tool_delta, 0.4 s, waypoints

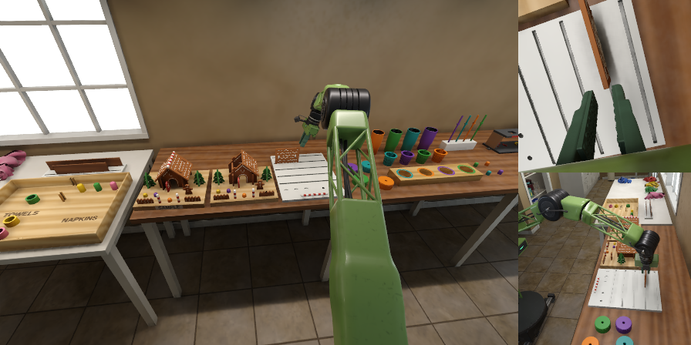R 226 647 1112, -32 95 -2, -7 -1 100, 19. Base. Camera 757, 0 60 80, 100 0 0

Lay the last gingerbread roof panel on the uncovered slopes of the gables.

R485503509502502497500 B500500500
